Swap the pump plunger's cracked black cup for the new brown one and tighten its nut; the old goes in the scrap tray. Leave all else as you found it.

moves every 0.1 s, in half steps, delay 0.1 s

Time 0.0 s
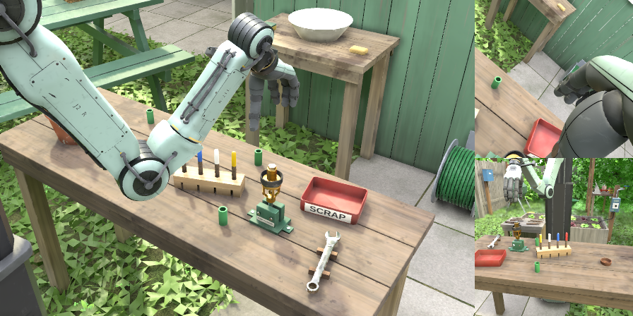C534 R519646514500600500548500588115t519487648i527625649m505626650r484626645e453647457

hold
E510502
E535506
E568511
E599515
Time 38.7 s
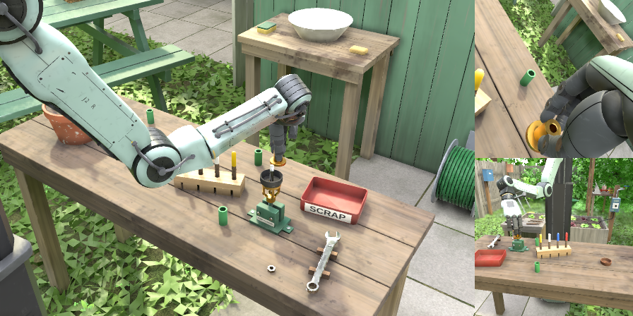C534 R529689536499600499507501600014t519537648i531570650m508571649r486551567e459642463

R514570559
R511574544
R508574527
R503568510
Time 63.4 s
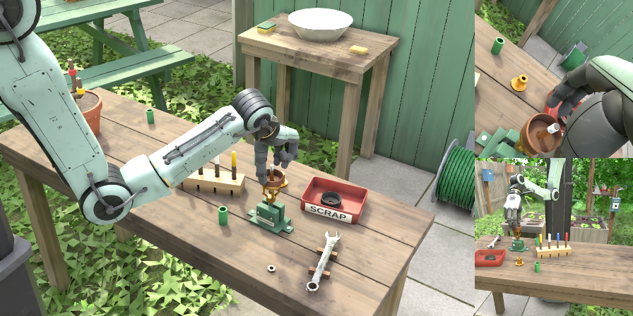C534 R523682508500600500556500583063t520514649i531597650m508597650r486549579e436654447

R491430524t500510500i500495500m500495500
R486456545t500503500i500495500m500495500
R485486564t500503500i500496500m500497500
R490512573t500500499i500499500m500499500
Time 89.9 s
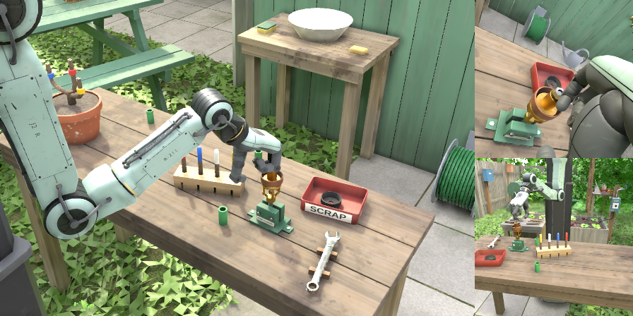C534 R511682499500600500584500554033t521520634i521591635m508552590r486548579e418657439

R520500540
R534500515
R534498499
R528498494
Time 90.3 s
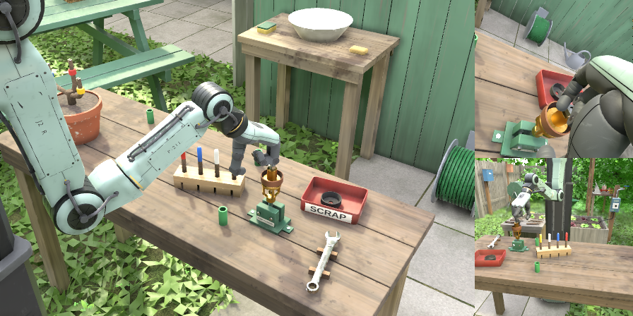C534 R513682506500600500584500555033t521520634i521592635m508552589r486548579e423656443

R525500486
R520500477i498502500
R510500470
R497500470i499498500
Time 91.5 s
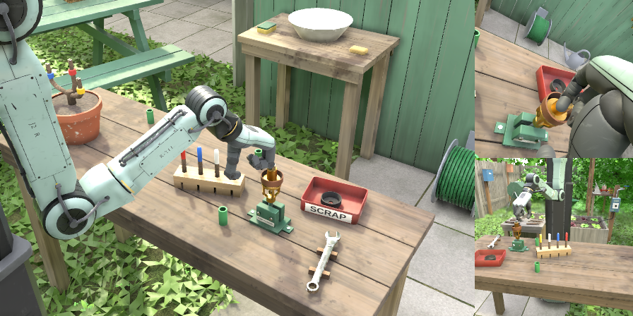C534 R510682505500600500584500555033t521520634i521592636m508552589r486548579e421656442

R533500500
R528498494
R525498486i499502500
R520500477i498502500
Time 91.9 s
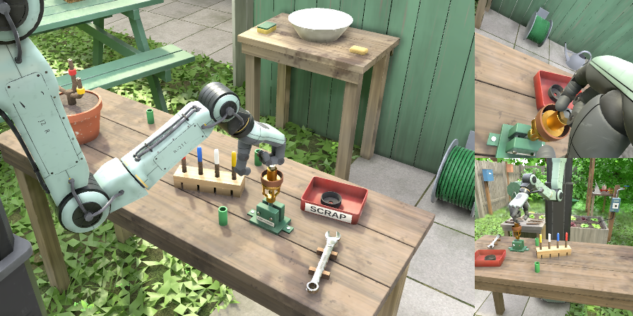C534 R516682507500600500583500555033t521520634i522591635m508552589r486548579e425656444

R510500470
R497500470
R484500472i500496499
R475500476
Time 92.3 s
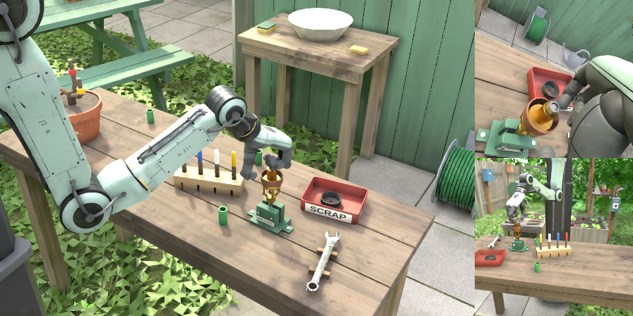C534 R518682501500600500584500555036t521520634i520596636m508552590r486548579e424656442

R460502487i500495499
R448502501i500496499
R460502507
Ri500501500
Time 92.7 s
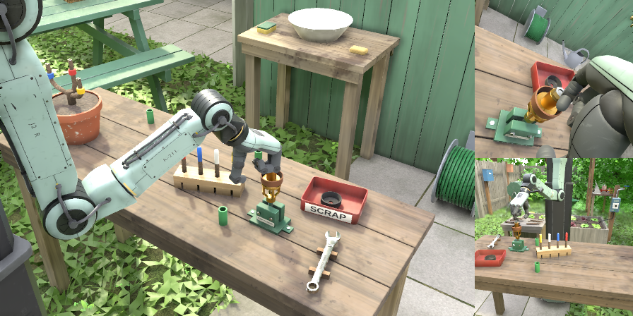C534 R511682499500600500584500554033t521520634i521592635m508552590r486548579e418657439

hold
hold
hold
R503498528
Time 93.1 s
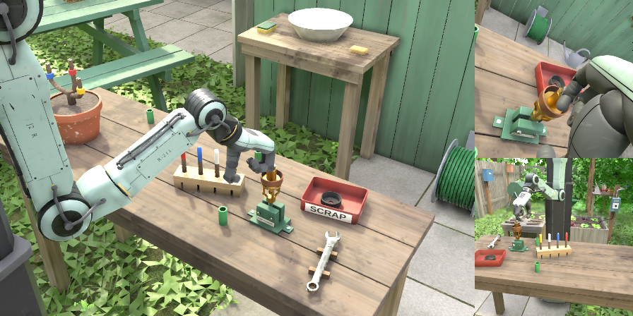C534 R509683499500600500584500555034t521520634i521592635m508552590r486548579e417657439

R510500550
R525500536
R534500512
R533498498
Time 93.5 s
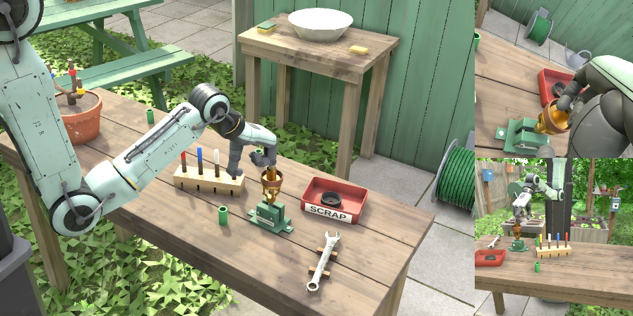C534 R511683506500600499584500555034t521520634i521592635m508552590r486548579e422656442

R527498492
R522500483
R519500476i498501501
R508500471
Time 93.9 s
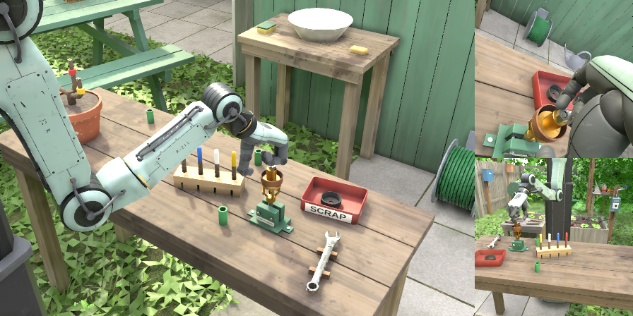C534 R517682506500600500583500555035t521520634i522594635m508552590r486548579e426656444

R494500469i499497500
R481500472
R472500479i500496499
R458500494i500496499
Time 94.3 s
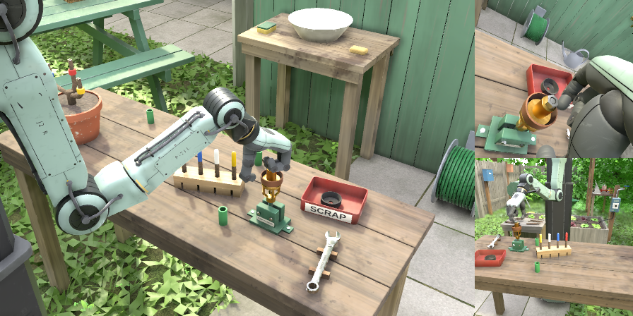C534 R517682499500600500584500555035t521520634i520595636m508552590r486548579e423656442

R450502510
R472500533
R500500547i500501500
R524500535
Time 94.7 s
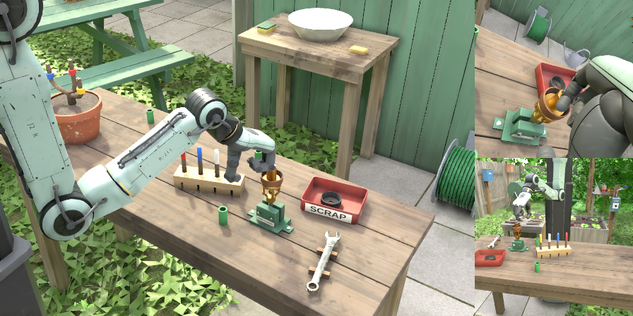C534 R509682502500600500584500555033t521520634i521591635m508552589r486548579e418657440

R534502512
R534500499i500501500
R528498491
R522500483i499503501
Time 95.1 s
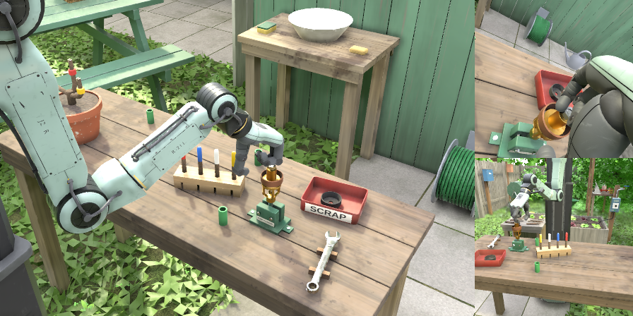C534 R515683507500600500584500555033t521520634i522591635m508552590r486548579e424656444

R519500476i498503501
R509502468i498500500
R498502467i498498500
R493500468i499496499
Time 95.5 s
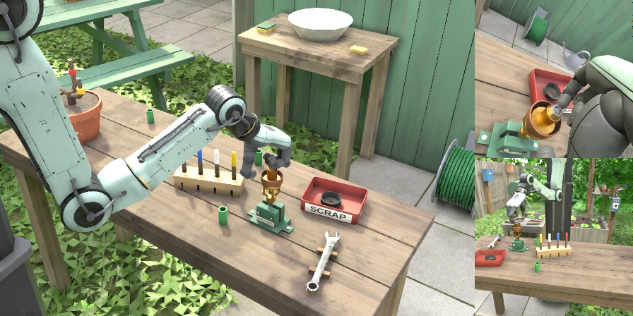C534 R519683503500600500583500555036t521519634i521597636m508552590r486548579e425656443

R498500477i500496499
R521500524
R541502567
R530502557
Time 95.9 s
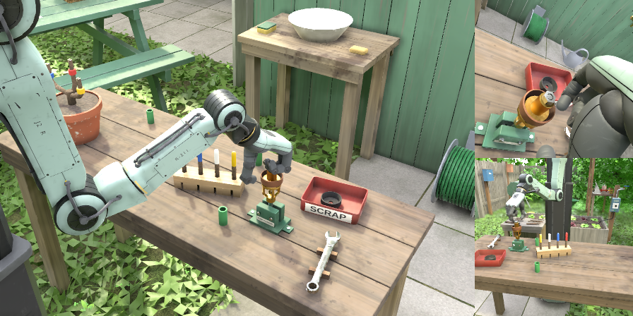C534 R520683501500600500584500555034t521520634i521593635m508552589r486548579e426656443

hold
R498498501
hold
hold
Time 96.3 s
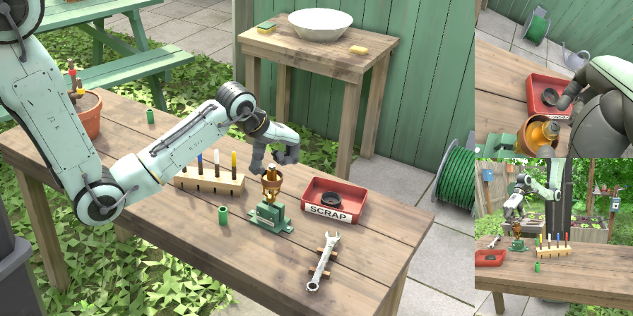C534 R524683508500600500584500555034t521520634i521593635m508552589r486548579e431655447

hold
hold
R501502502
hold
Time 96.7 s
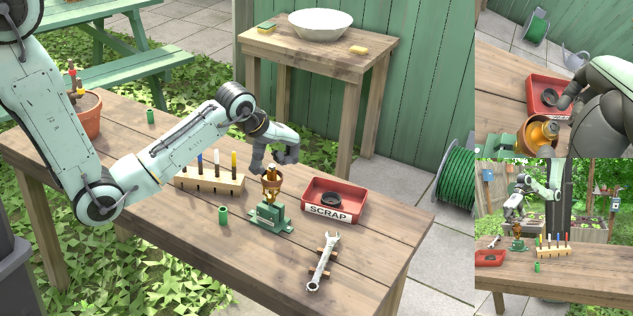C534 R524683508500600500584500555034t521520634i521592635m508552589r486548579e431655447

hold
hold
R467500510
R435498514
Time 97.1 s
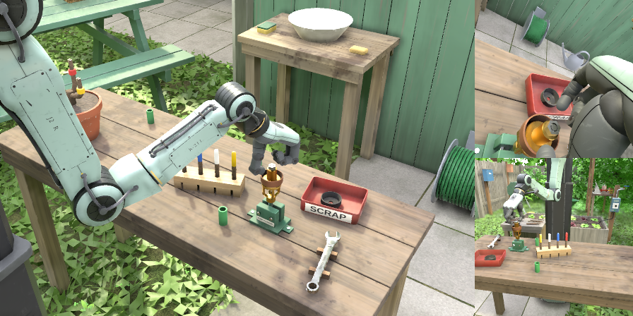C534 R524683508500600500584500555034t521520634i521592635m508552589r486548579e431655447

R434498495
R452500476
R490502480
R524502492
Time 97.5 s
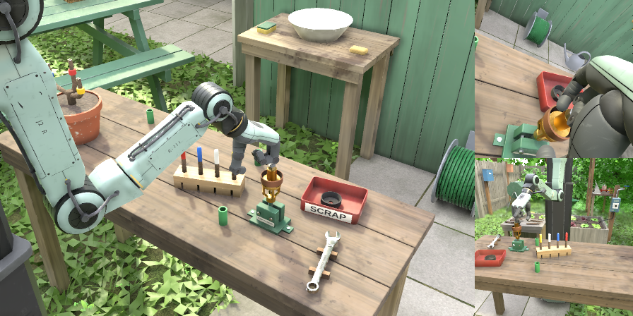C534 R511683507501600500584500555034t521520634i521592635m508552589r486548579e421656442

R536502498
R531500494i500502501
R525500484
R522500473i498506502
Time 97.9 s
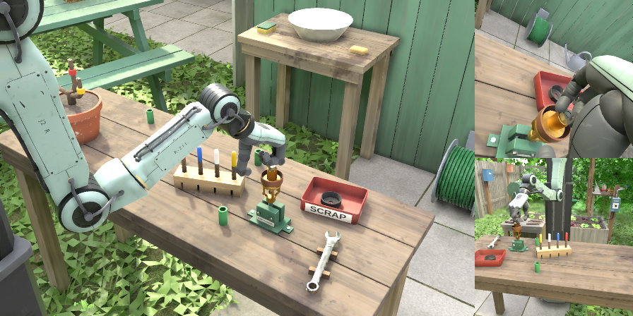C534 R516683507500600500583500556031t521520634i523588634m508552589r486548579e425656444

R518502464i497507502
R510502457i494507502
R498504454
R476504468i497497500
